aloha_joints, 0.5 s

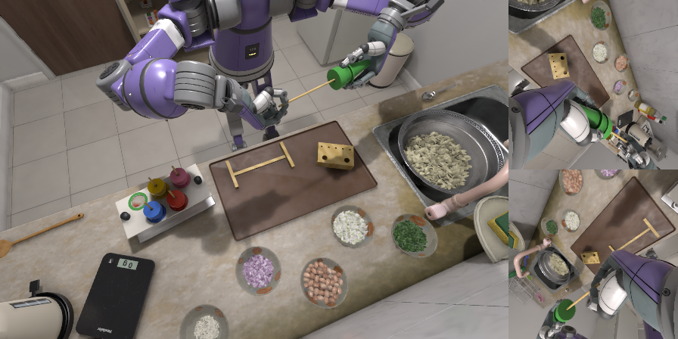R joints 106 48 -61 93 125 -82 126, 469 -59 396, -17 98 -8, 18 -5 -98, 0, tips 18 38 106, 19 53 108, 6 45 64, -10 43 57. L joints 92 58 -40 115 -74 78 -33, 444 96 400, 14 -98 -11, -32 -16 94, 32, tips 14 -23 124, 23 -69 125, 6 -70 125, -10 -43 56. Torso joints 494. Base. Camera 814 -256 855, -42 13 -90, 34 94 -2
[1.610, 1.006, -0.705, 2.015, -1.288, 1.360, -0.584, 0.33, 0.014, -0.023, 0.124, 0.023, -0.069, 0.125, 0.006, -0.070, 0.125, -0.010, -0.043, 0.056, 1.858, 0.835, -1.070, 1.619, 2.175, -1.426, 2.208, 0.00, 0.018, 0.038, 0.106, 0.019, 0.053, 0.108, 0.006, 0.045, 0.064, -0.010, 0.043, 0.057, 0.494, 0.000, 0.000, 0.000]

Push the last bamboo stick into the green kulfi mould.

[1.611, 1.004, -0.706, 2.016, -1.289, 1.359, -0.582, 0.17, 0.020, -0.063, 0.108, 0.021, -0.047, 0.117, 0.006, -0.049, 0.117, -0.010, -0.042, 0.056, 1.859, 0.826, -1.071, 1.629, 2.169, -1.414, 2.223, 0.00, 0.021, 0.059, 0.092, 0.024, 0.032, 0.091, 0.006, 0.045, 0.063, -0.010, 0.043, 0.056, 0.494, 0.000, 0.000, 0.000]
